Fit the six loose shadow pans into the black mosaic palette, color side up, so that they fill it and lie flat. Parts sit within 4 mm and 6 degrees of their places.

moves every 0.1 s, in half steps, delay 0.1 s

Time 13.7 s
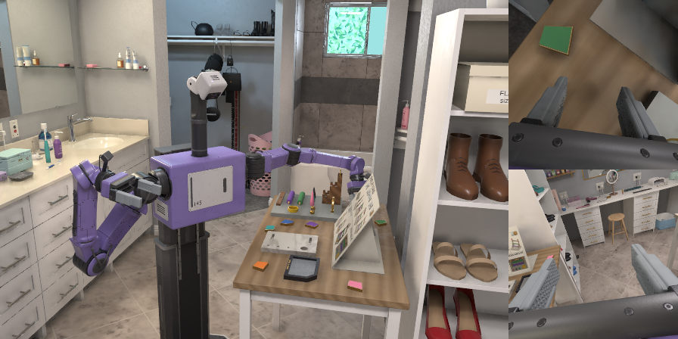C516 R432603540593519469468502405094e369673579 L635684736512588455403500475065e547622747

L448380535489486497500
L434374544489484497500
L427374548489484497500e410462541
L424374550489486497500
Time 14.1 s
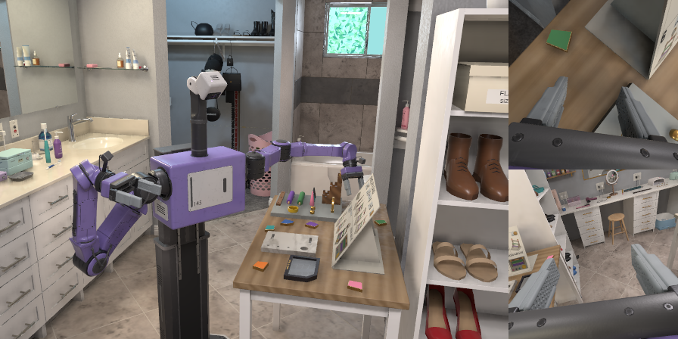C516 R432603540593518469468502405094e369673579 L627665742518585451406500467065e534618754

L423374549487486495500
L423372549487486495500
L423372549487486495500
L424372550487486495500
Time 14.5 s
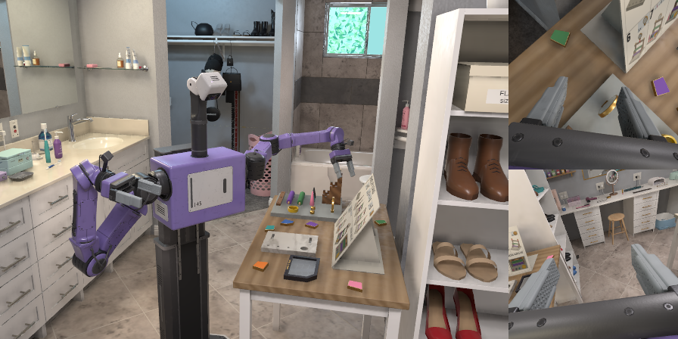C516 R432603540593519469468502405094e369673578 L615645750524582448409501459065e521612758

L427372548487486495500
L430372548487486495500e446452500
L434372544487486495500e453452497
L442384537487486495500e463470498
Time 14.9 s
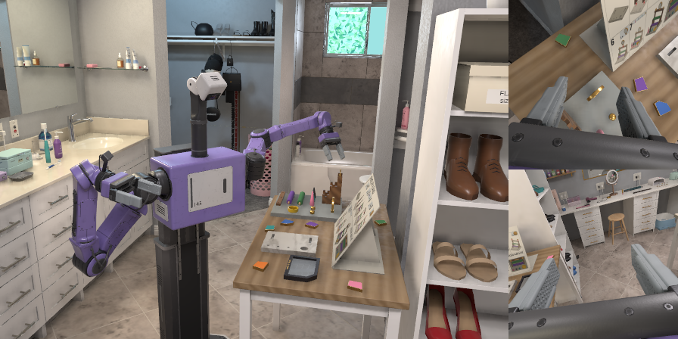C516 R432603540593518469468502405094e369673578 L604625758530578445412500452065e512606759

L453404529490488495500e476492500
L469438520492490497500e489502502
Le497506503
hold
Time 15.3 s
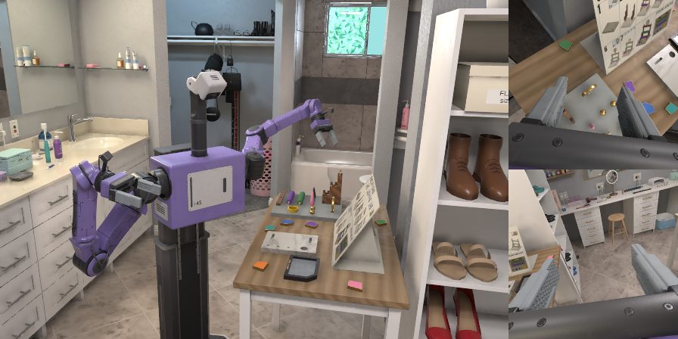C516 R432603540593518469468502405094e369673579 L598613761535574443415500447065e509605759

hold
L500498500
hold
hold
B500500496
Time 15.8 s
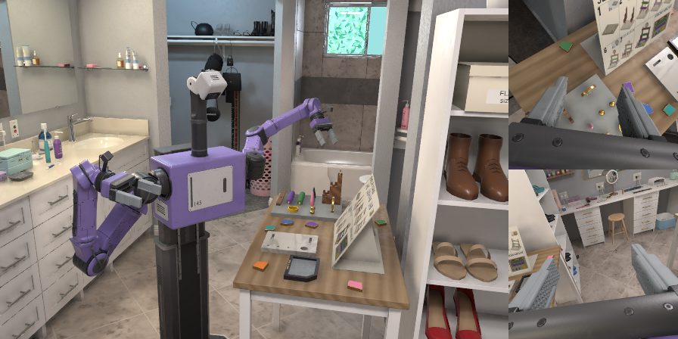C516 R432603540593518469468502405094e369673579 L597613762536574443415500447065e509605759

B499500489
B499500480
R497500500 L500500497 B499500471
B498500463
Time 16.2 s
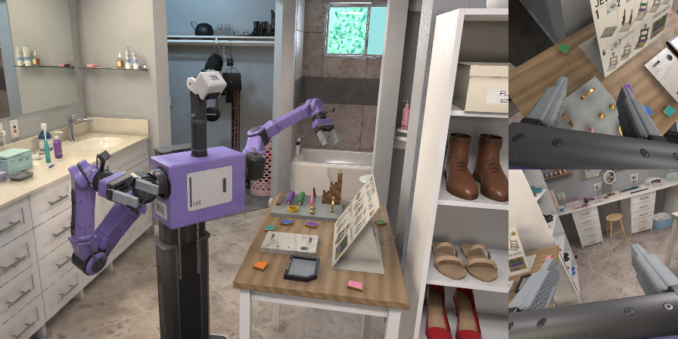C516 R427603541592518465464502407094e365673583 L601613756533574441413500450065e513605756

L501500496 B497500456
B497500449
B497500443
L501500498 B497500437
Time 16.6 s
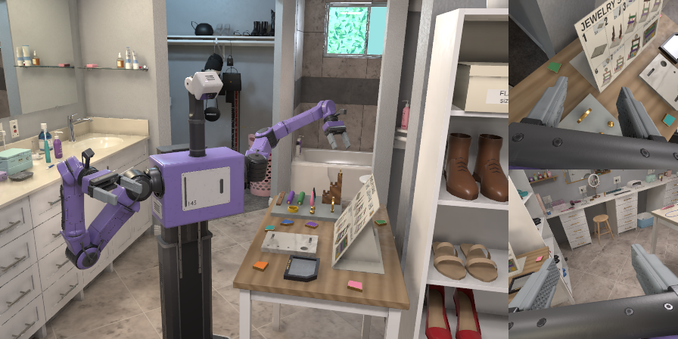C516 R410603545586518453452502412094e354673596 L611613735525574438407500462065e525605746

R498500499 B496500432
B496500426
L500500500500502500500 B495500422
L498500499 B495500418
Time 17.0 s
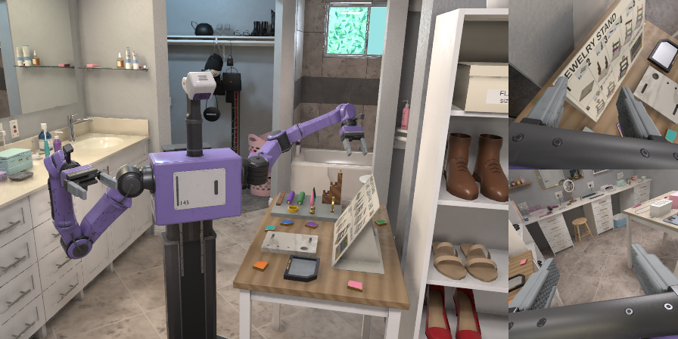C516 R386603556575518437435502424094e341673618 L622613701512574434402500481065e540605729

R499500502 L499500497 B495500416
B496500413
B495500412
B495500412
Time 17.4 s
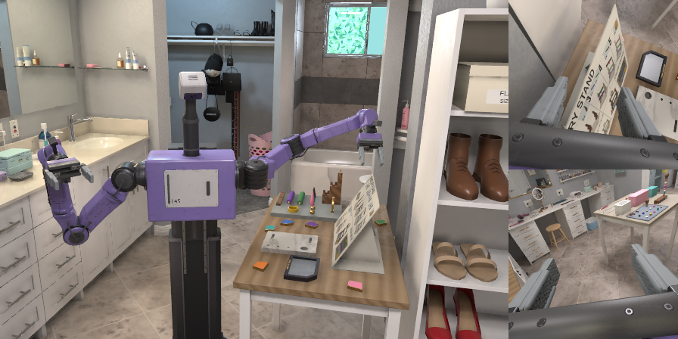C516 R360603575558518420419502442094e332673647 L624613659495574433400500507065e552605705

B495500413
B495500414
B495500416
B495500418
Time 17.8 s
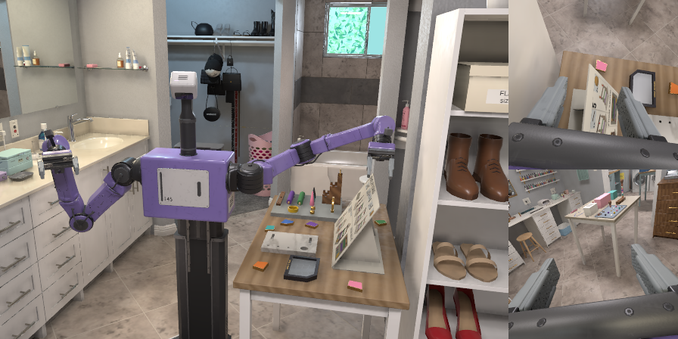C516 R340603600536518409407502463094e330673677 L616613616479574436405500531065e558605679

B495500422
B496500427
R500500500 B496500433
B496500438
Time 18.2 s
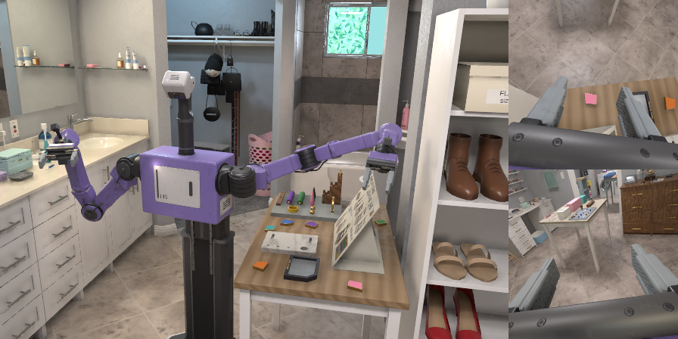C516 R328603627515518403401502485094e334673702 L601613581465574442414500551065e558605656

L502500501 B496500445
B497500451
B498500459
R499500498 B498500467
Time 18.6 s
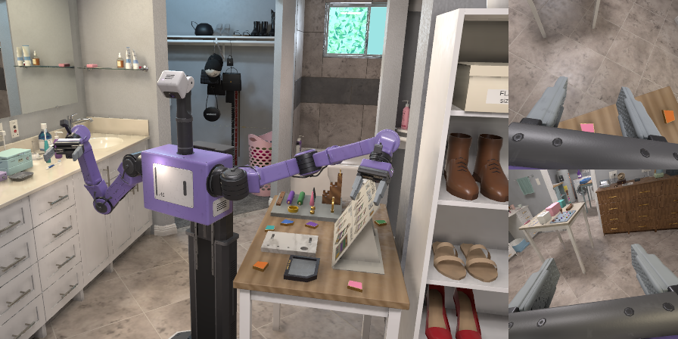C516 R323603646500518402400502500094e341673719 L586613559457574448423500564065e555605641

L500500500 B498500476
R501500497 L501500502 B499500484
L504500504500498500500 B499500491
R501500497 B499500500
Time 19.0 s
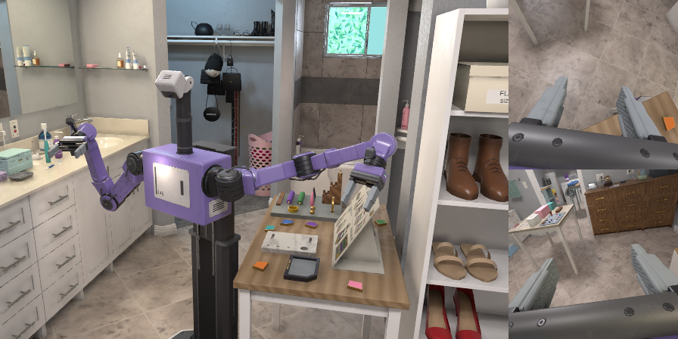C516 R322603655494518402400502507094e343673725 L578613551453574451428500569065e553605635

B496500511
B493500524
B489499536
R504498503 L505498506 B486499545
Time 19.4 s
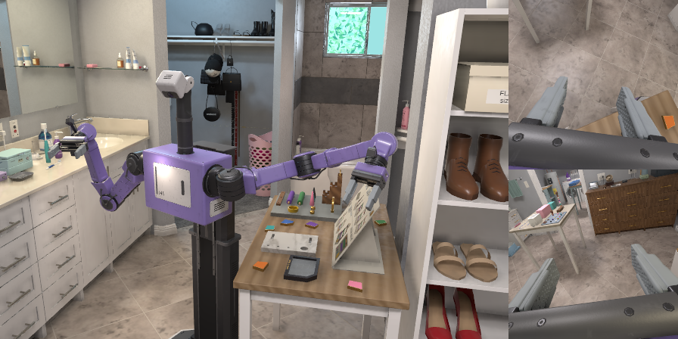C516 R324603650498519402400502503094e342673720 L585613558456574449424500565065e557605644

R503498501 B482499553
B480499560
R500500500 L501500504 B478498568
R500500500 B476498574
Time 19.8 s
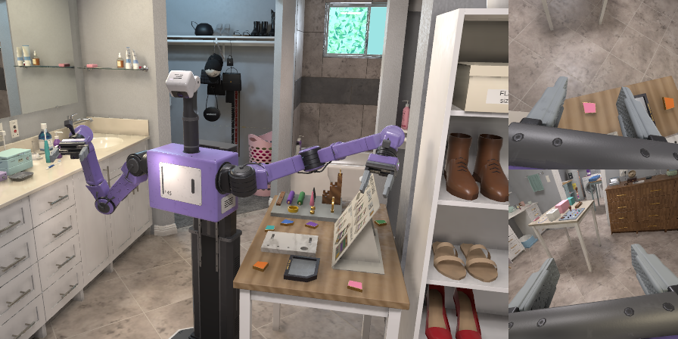C516 R334603637514519403401502486094e339673708 L606613590465574443414499552065e564605672

L501500504 B475498577
B474498578
R500500500 B474498580
B475498579
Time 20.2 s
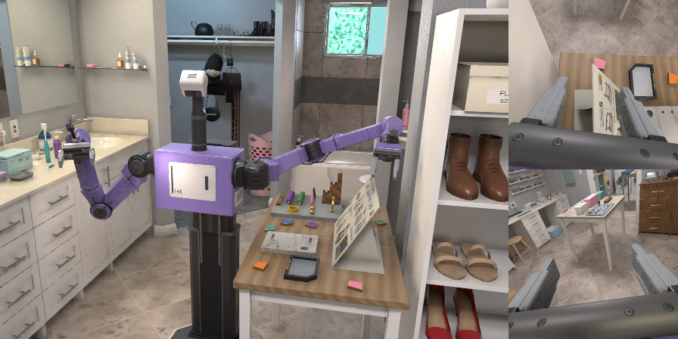C516 R351603621536519409407502463094e340673692 L627613639479574436405499530065e567605709

B476498576
B477498572
B479498566
B482498559
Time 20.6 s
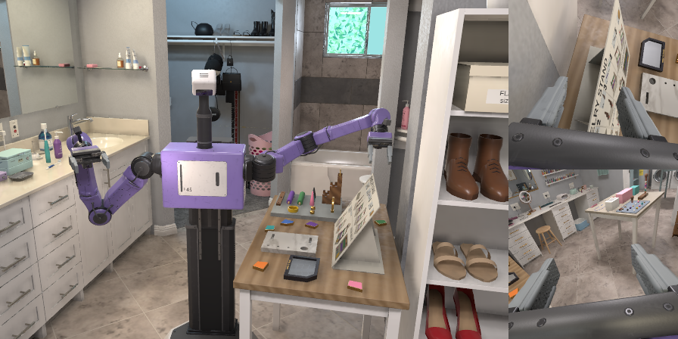C516 R370603611555519419417502444094e343673678 L635613688494574433400499509065e562605742

R498500500 B485499550
L499500496 B488499540
L500500494 B491499529
R498502499 L500500494 B495499519
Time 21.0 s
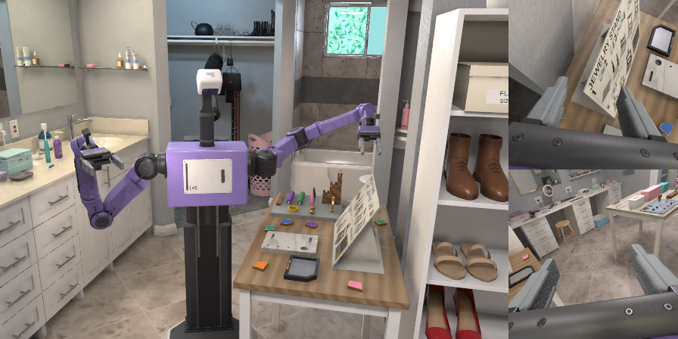C516 R382603606566518427425502434094e347673670 L635613719503574433400500496065e556605760

R498500499
R496502499 L500500494
hold
R498500499
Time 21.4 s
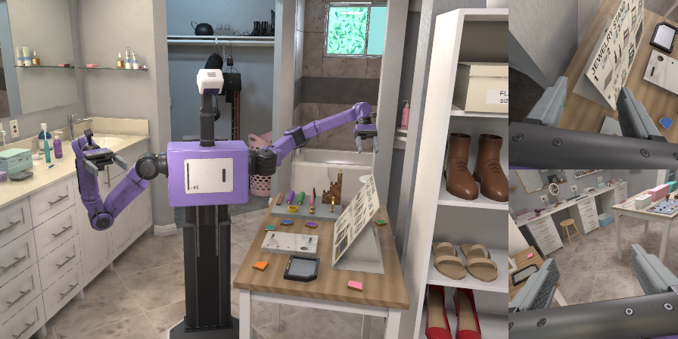C516 R383603606567519428427502432094e347673670 L635613722504574433400500494065e555605762

hold
hold
hold
hold
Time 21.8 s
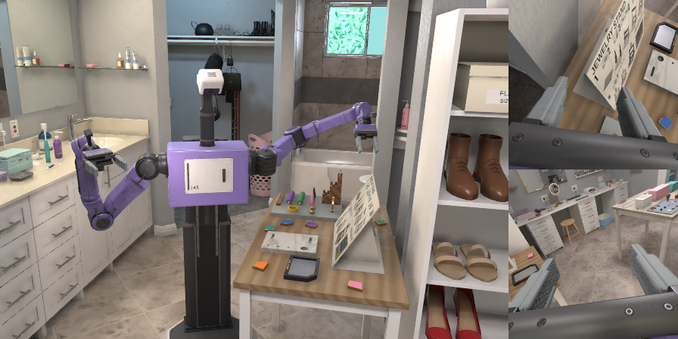C516 R384603606567518428427502432094e347673669 L635613723504574433400500493065e555605762

hold
hold
B500500500
E511501
E535502
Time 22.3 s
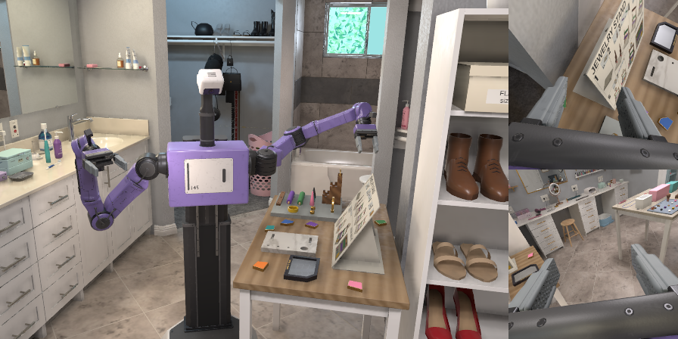C516 R384603606567518428427502432094e347673669 L635613723504574433400500493065e555605762

E568504
E601506
E627508
E641509
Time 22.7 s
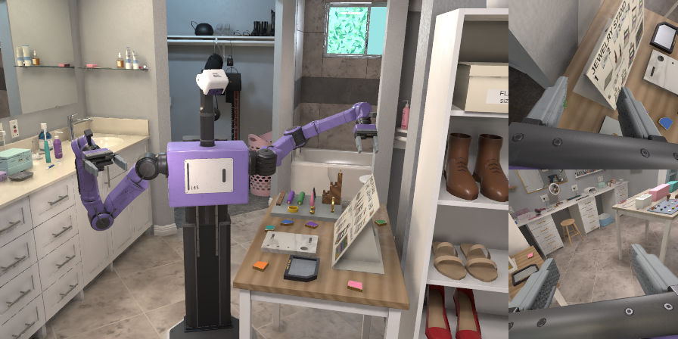C516 R384603606567518428427502432094e347673669 L635613723504574433400500493065e555605762

E641509
E626508
E598506
E561504
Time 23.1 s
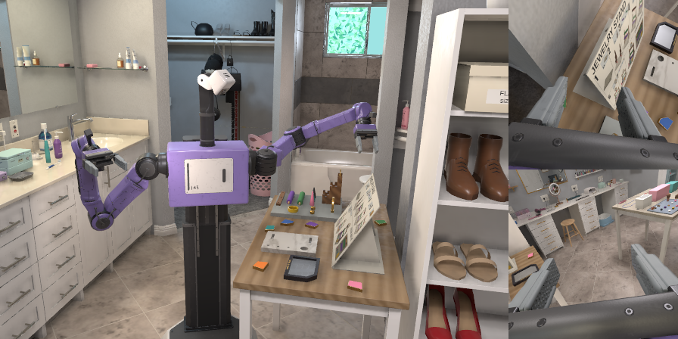C516 R384603606567518428427502432094e347673669 L635613723504574433400500493065e555605762

hold
hold
hold
hold
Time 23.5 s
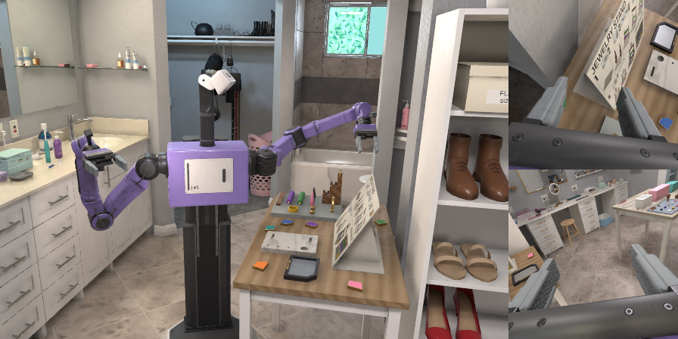C516 R384603606567518428427502432094e347673669 L635613723504574433400500493065e555605762

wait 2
L508534500502498500500
L518570500504496499500
L529610500504496501500
L535632500504494501500
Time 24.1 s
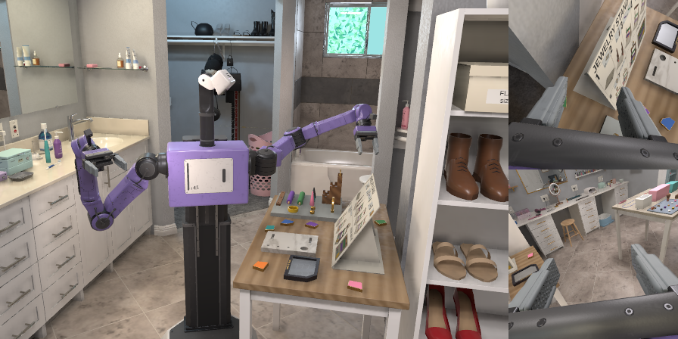C516 R383603606567518428427502432094e347673669 L636619723505575434400500492065e555609763

L537646500506494501500
L537650500506494501500
L536650498506494501500
L536650498506494501500
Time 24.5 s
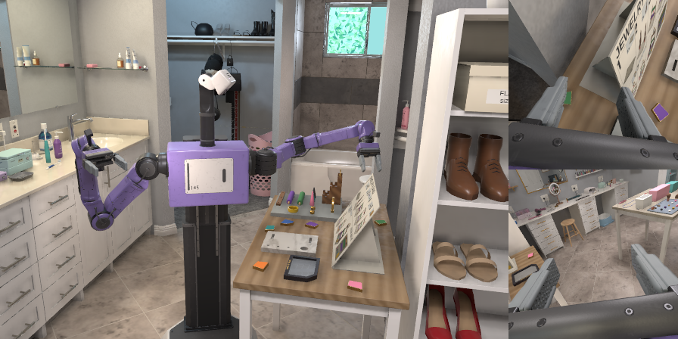C516 R384603606567519428427502432094e347673669 L642641723507577436401499489065e557620763

L539650500506494499500e515558486
L539650501506494499500e518556482
L541648501506494499500e523550476
L541644501506494501500e530548469
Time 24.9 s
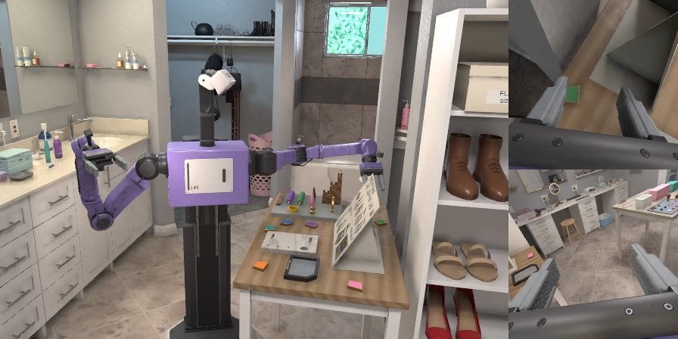C516 R384603606567518428427502432094e347673669 L648664723508578438401500486065e560630760

L541626499508494500500e533540466
L539600500508494500500e535534464
L529564500e525520474
Le515512484
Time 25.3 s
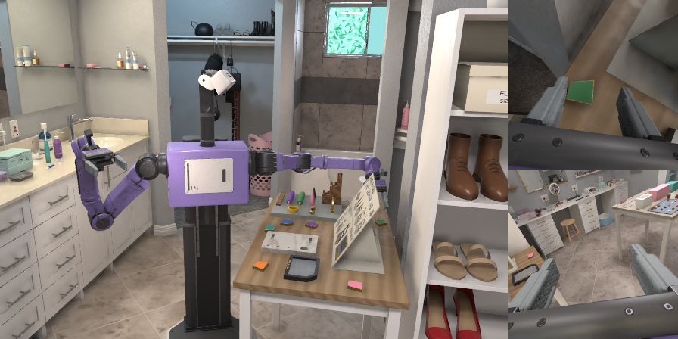C516 R384603606567519428427502432094e347673669 L654683723510580441401500483065e565635755

hold
hold
hold
hold
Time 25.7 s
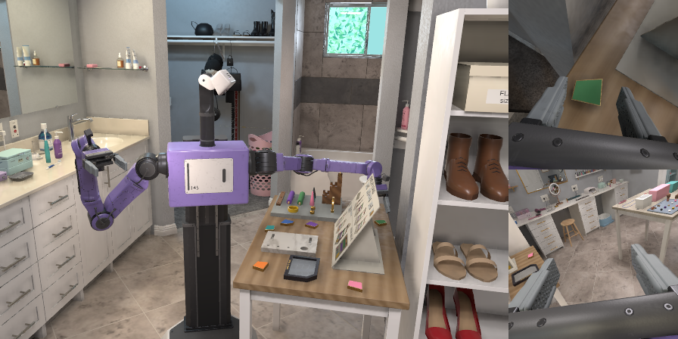C516 R384603606567518428427502432094e347673669 L655686723510581442402500483065e566636754

L508524488
L512546479500498500500
L511558477
L509554484
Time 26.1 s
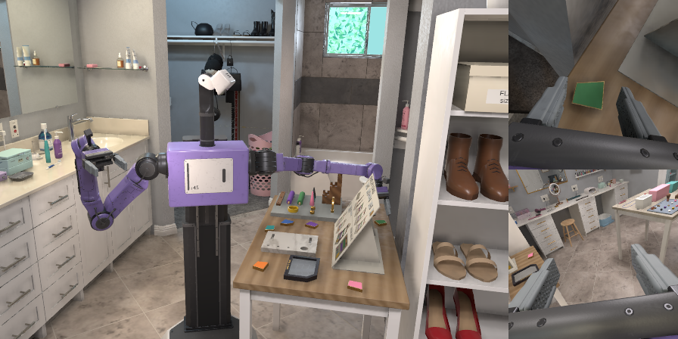C516 R384603606567518428427502432094e347673669 L657691720511581442402500482065e567638752

L505536493
hold
hold
hold
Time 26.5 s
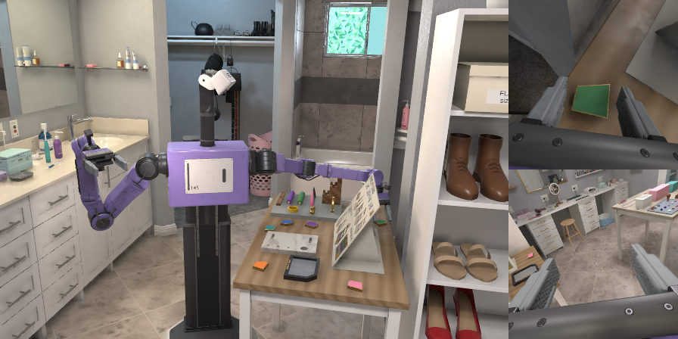C516 R384603606567518428427502432094e347673669 L657696720511581442402500482065e568640750

hold
L500500500500500500474
hold
hold
hold
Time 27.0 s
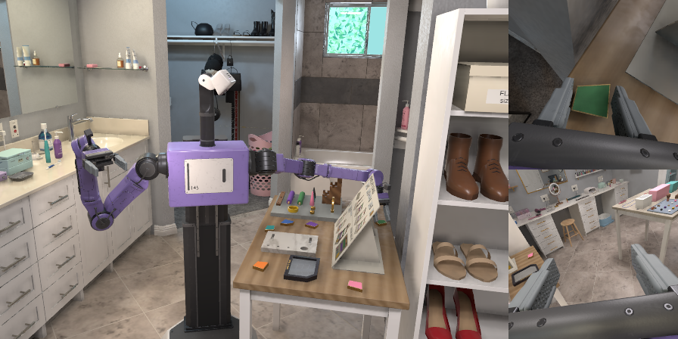C516 R384603606567518428427502432094e347673669 L657696720511581442402500482045e568640750

hold
L500500500500500500492
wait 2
L500486500
L498468500
L491430504
L479398507
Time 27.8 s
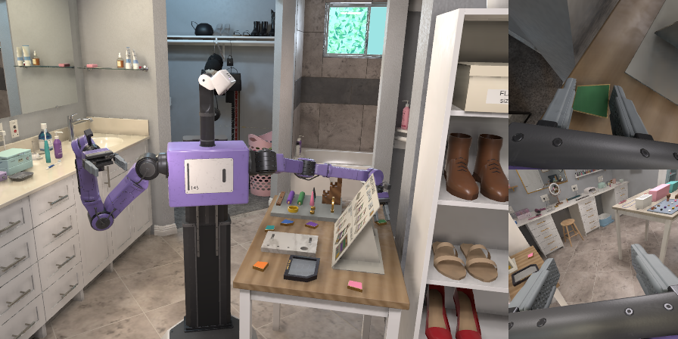C516 R384603606567519428427502432094e347673669 L657693720511581442402500482045e567639752

L472372510
L464360512
L461358511
L457358512
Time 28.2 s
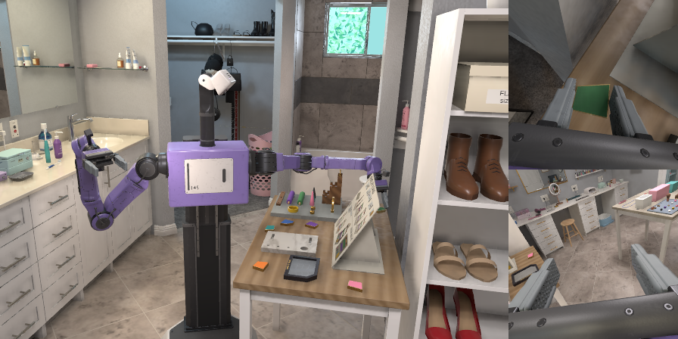C516 R384603606567518428427502432094e347673669 L653674721511581442402500481045e562631758

L454360512
L450362513
L445362512
L443364511
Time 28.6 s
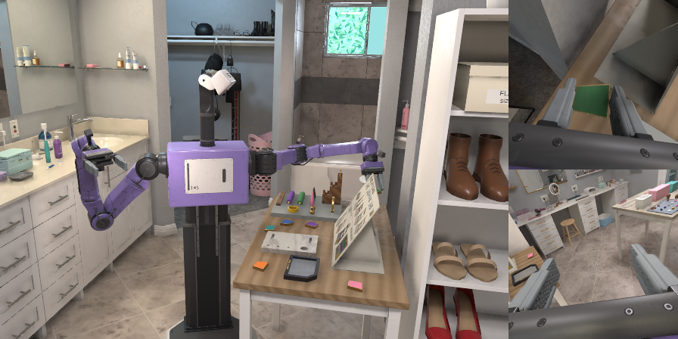C516 R384603606567518428427502432094e347673669 L646653723511581442402500481045e557622763

L440364507e471466517
L440368497498496500500e482494512
L439380473498488500500e489518507
Re500500498 L439396446500480500500e500538500
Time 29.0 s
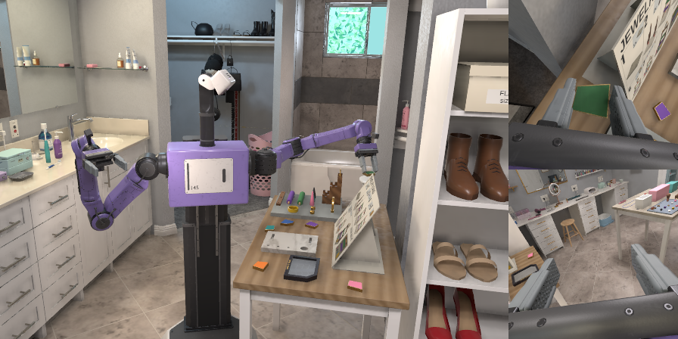C516 R384603606567518428427502432094e347673670 L637632724512581442402500481045e553619765

L442426415500472502500e516562488
L447450389500466500500e530574477
L455474373498462500500e536574469
L462490365498460500500e539564465
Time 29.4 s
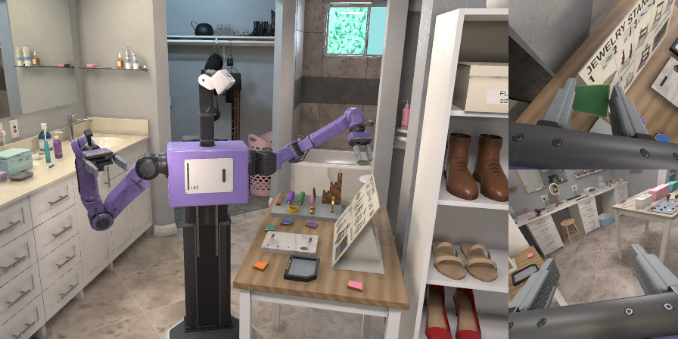C516 R384603606567518428427502432094e347673669 L628620711520581445406500466045e556629763

L463500363498460500500
L463504363500458500500
L461510363500456498500
L460514366498454498500
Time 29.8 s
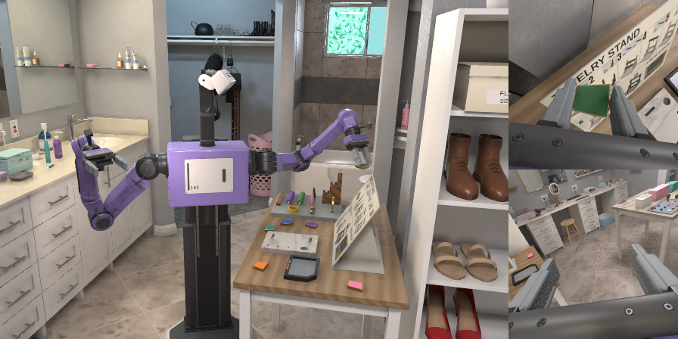C516 R384603606567519428427502432094e347673669 L622620690531581451416500446045e563635757

L459522372498452500500
L460526378498450500500
L460530386498450500500
L461534390498450500500
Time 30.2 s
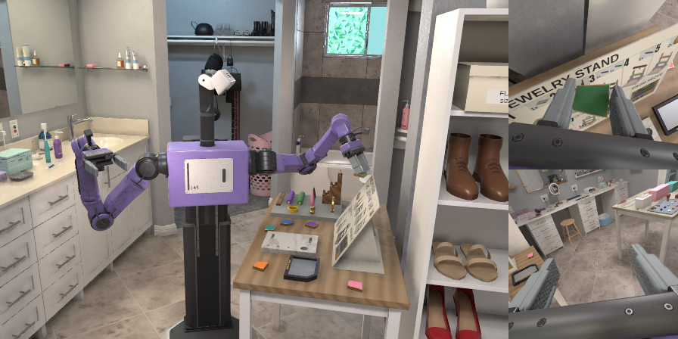C516 R384603606567519428427502432094e347673669 L616624670543581460432500427045e571634749

L458538395498450500500
L457542399500448500500
L453546400500448498500
L449552401500448498500
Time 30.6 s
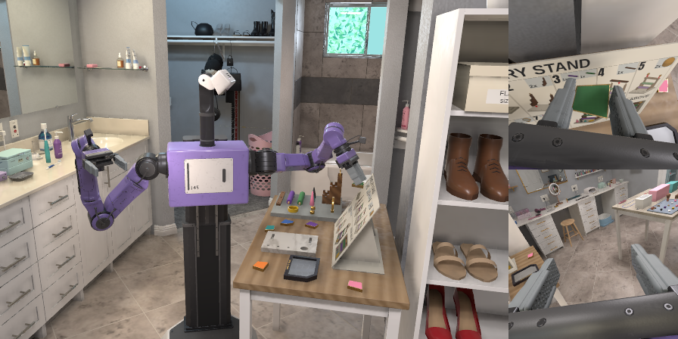C516 R384603606567518428427502432094e347673669 L610629654552581474455500411045e580627738

L441558400498450500500
L435564402498450500500
L430570405498452500500
L426574406500454500500
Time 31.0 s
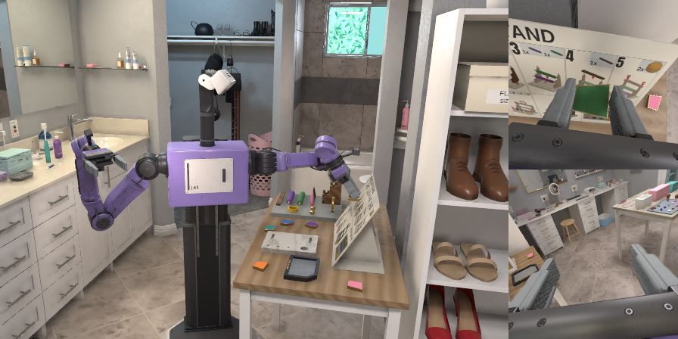C516 R384603606567518428427502432094e347673669 L601638638558581489481500402045e588620719

L422576409500456500500
L424574415500458500500
L443554437500468500500
L465530465
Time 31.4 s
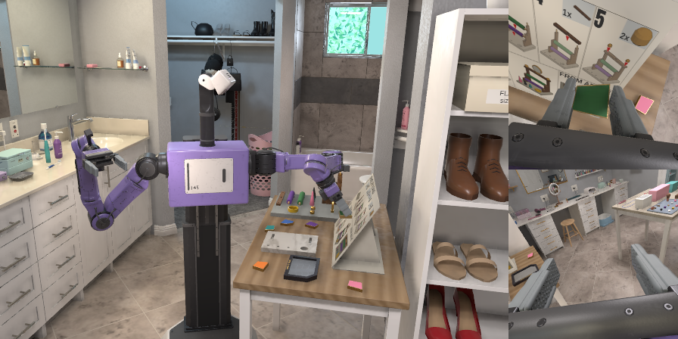C516 R384603605567519428427502432094e347673669 L590650624559581503505500400045e590619696

hold
hold
hold
hold
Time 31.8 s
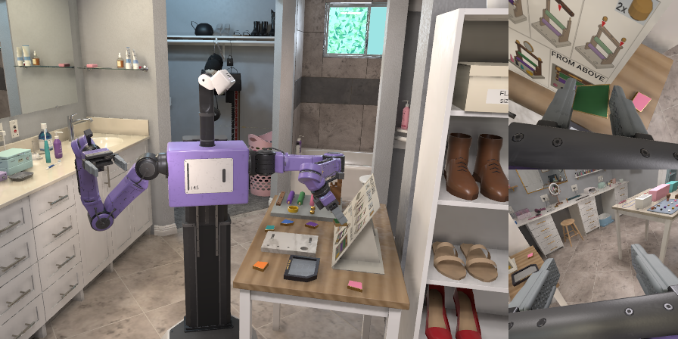C516 R384603606567518428427502432094e347673669 L587652621559581506510500401045e590618693

hold
B500500495
B500500485
B500500473
